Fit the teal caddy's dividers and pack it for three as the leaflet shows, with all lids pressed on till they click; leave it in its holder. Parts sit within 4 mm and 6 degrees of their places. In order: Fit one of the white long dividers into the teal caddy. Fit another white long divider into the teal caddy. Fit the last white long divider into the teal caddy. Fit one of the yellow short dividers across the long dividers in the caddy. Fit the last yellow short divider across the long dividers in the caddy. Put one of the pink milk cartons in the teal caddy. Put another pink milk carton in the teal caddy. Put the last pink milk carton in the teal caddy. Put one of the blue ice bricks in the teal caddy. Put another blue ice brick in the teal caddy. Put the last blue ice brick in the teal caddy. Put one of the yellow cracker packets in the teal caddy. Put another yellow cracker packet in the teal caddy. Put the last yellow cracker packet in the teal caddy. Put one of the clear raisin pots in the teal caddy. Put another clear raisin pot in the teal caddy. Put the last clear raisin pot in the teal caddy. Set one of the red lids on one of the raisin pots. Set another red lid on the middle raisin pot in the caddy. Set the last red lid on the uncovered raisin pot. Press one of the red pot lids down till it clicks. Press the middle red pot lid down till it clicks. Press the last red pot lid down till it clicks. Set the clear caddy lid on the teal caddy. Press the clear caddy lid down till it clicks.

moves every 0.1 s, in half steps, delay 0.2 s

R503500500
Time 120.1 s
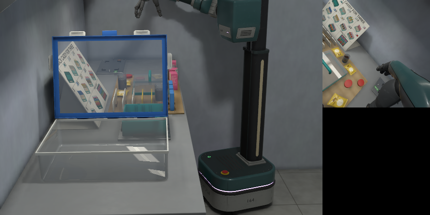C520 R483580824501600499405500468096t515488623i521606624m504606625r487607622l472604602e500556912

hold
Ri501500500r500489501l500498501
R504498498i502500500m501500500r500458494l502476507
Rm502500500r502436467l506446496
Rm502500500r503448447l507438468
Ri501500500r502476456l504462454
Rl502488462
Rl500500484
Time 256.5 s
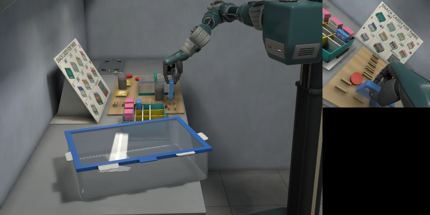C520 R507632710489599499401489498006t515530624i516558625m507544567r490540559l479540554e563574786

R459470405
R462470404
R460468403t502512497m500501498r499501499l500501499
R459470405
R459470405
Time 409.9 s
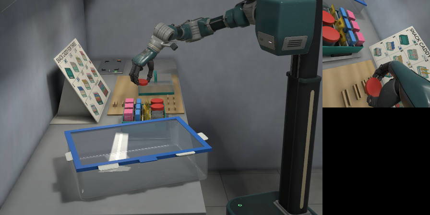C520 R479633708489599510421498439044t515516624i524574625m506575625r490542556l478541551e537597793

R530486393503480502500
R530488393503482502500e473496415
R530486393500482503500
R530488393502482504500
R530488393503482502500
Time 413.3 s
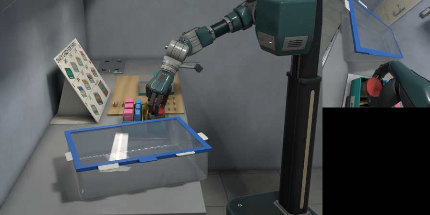C520 R496639631483598508455499411043t515516624i524574625m506575625r490542556l478541551e530599730

R499504502489500477500
R500500500494500485500
hold
hold
hold
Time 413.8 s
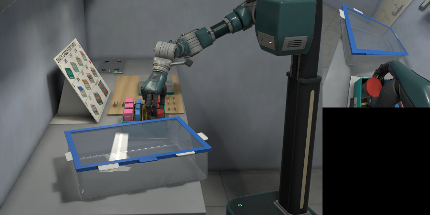C520 R495640631500600499455500411043t515516624i524574625m506575625r490542556l478541551e530601731

Rt500510499i499495500m500495499
Rt500501500i500499500m500499500
Rt500499500i500501500m500501500
Rt500499500i500502500m500502500
Rt500499500i500502500m500502500
Rt500498500i500503500m500503500
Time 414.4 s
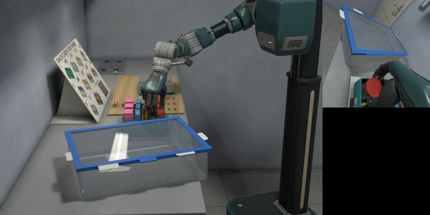C520 R495639631500600499455500411046t515514624i524575626m506576626r490542556l478541551e530601731

Rt500497500
Rt500498500i500503500m500503500r500499501l500499501
Rt501500500r500497503l501498503
Rt500501500r500499506l500498505
R502500501r500499505
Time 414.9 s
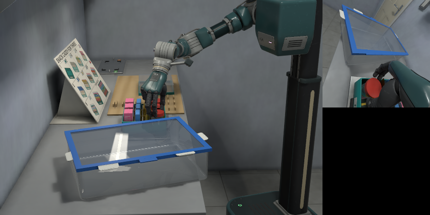C520 R495639631500600499455500411053t515512624i524579626m506580626r490541557l478541551e530601731

R503500502t500501500
R505496504r500500502l500501503
R504488501r500500502
R503476500r500500502l501500502
R501464498r500500502l501500501
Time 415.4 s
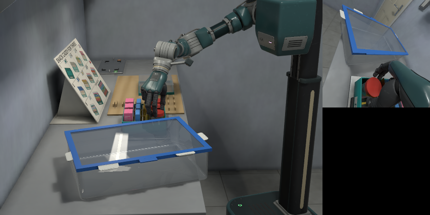C520 R496639632500600499455500411053t515513624i524580626m506581626r490540563l478540557e530601732

R503466500r500500502
R503482500l500500501
hold
Rl500499501
hold
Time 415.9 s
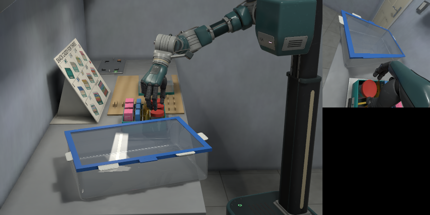C520 R495633632500600499455500411053t515513624i524580626m506581626r490540566l478539559e529598732

Rt504503500i500504500
Rt530518498i501519498m500511501r500499504l500500501
Rt550541486i502541489m500535500r498509534l500500514
Rt549561469i502548481m499556489r494550554l493523540
Rt520569456i501541476m498557477r493595533l483565537
Rt489557460i500522483m498538477r494596497l482578513
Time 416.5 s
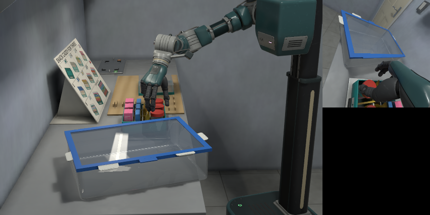C520 R495633632500600499455500411053t565548613i526618617m506615626r488548601l479540577e529598732

Rt487529479i500511490l485558489
Rt492507496i499500500m500504496l495519490
Rt500491507i494478518m499480514r500495504l498504497
Rt493478513i490445529m499427519r502451521l501484510
Rt482466511i492420522m501399486r506409502l511443507
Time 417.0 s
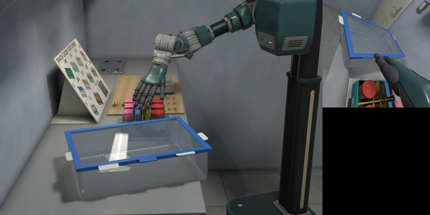C520 R495633632500600499455500411031t561600577i526640601m504651604r482643599l459616592e529598732

Rt469458501i497430508m503418457r507410463l518425478
Rt471465493i500461498m503463457r505447451l515443459
Rt479476493r502485467l510479462
Rt490490496i500496499m500498493
Rt496496498i500496499m500499495r500500494l501500495
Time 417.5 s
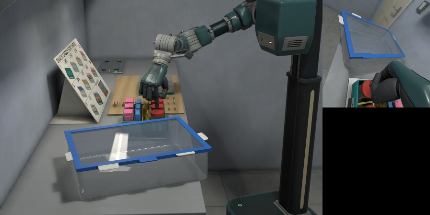C520 R495633632500600499455499411000t529552584i517553626m506544580r490540575l476539570e529598732

R503500500496500502500t498498498i501496499m500500496
R503502502489500504500r500501496
R504506505481500508500
R504508505473500513500
R504508505473500513500e508534546
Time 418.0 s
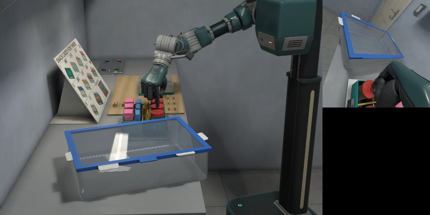C520 R495633632498600494455494411000t521545580i517548625m506544574r490540566l478538560e529600734

R505506504480500510500
R504508501488500506500
R504514498
R501518498499500502500
R503520500
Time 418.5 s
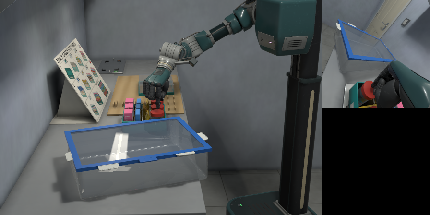C520 R495635632489597477456475414000t521544580i517548625m506544574r490541566l478538560e531607743

R503520500
R502522501
R502526501
Ri500499500
R500518500
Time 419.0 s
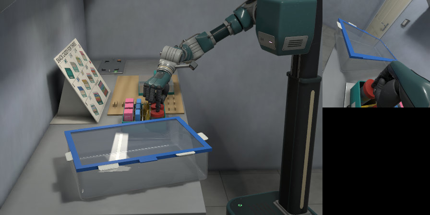C520 R495638632488596475457473414000t521544580i517549625m506544574r490541566l478538560e532609743

R500504500
R502490501
R502478501i499501500
R504472518
R505480546
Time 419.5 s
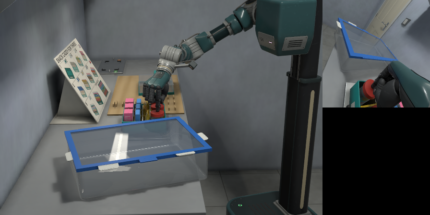C520 R495637632489597477456474414000t521544580i518547624m506544574r490541566l478538560e532609743

R503496570i500502501
R501506576i500502501
R501512558
R503516527
R503520502
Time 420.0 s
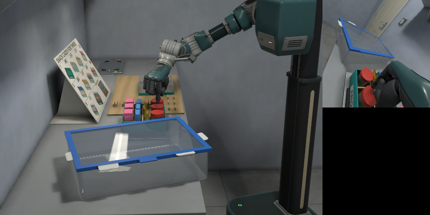C520 R495635648489597477456474414000t521544580i518548625m506544574r490541566l478538560e532610758

R502522497
R503520500
R504526501
R503530500e502504501
hold
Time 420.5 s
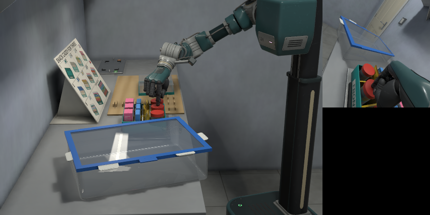C520 R495638648488596476457473414000t521544580i517548625m506544574r490541566l478538560e533611759

R503520500i499500500
R503508500
R502494501
R502482501
R502476517
